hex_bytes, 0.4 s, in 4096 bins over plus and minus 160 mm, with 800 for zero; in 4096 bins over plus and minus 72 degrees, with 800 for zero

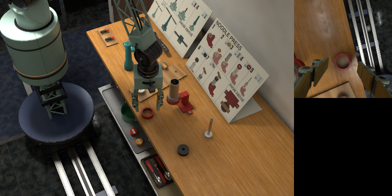R 5 1372 1052, 0 100 0, -100 0 -8, 84. Camera 2241, 0 78 62, 100 0 0

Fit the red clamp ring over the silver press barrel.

8067FF98E80C7FE800859
